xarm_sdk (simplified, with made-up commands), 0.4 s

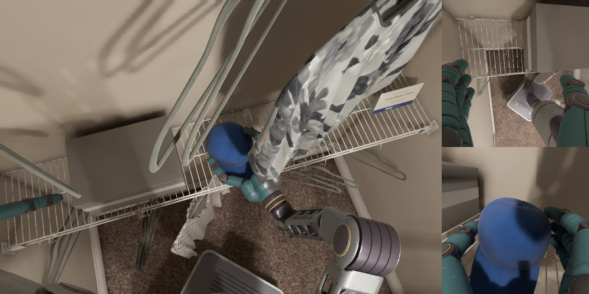R 645 284 1118, 46 88 -8, 88 -45 16, 163, tips 0 -98 232, 37 74 234, 0 94 235, -37 97 235. L 95 715 1340, 37 7 -93, 64 -74 20, 202, tips 0 120 232, 37 -116 234, 0 -117 235, -37 -116 235. Camera 226 104 2308, 31 18 -93, 48 -88 -1
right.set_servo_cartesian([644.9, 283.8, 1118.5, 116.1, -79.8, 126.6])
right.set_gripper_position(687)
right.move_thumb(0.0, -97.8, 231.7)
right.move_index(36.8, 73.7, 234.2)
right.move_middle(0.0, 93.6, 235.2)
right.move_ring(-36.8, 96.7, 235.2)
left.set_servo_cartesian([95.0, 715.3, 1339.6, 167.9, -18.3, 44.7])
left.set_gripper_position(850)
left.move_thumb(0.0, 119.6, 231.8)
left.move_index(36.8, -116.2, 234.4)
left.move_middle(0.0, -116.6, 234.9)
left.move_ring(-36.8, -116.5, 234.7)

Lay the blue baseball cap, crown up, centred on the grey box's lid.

right.set_servo_cartesian([610.5, 332.7, 1185.6, 115.2, -79.9, 128.1])
right.set_gripper_position(618)
right.move_thumb(0.0, -91.0, 232.7)
right.move_index(36.9, 67.5, 234.2)
right.move_middle(0.0, 91.4, 235.3)
right.move_ring(-36.9, 96.4, 235.3)
left.set_servo_cartesian([95.2, 715.0, 1339.8, 167.8, -18.4, 44.7])
left.move_index(36.9, -116.0, 234.5)
left.move_middle(0.0, -116.6, 235.1)
left.move_ring(-36.9, -116.4, 234.7)
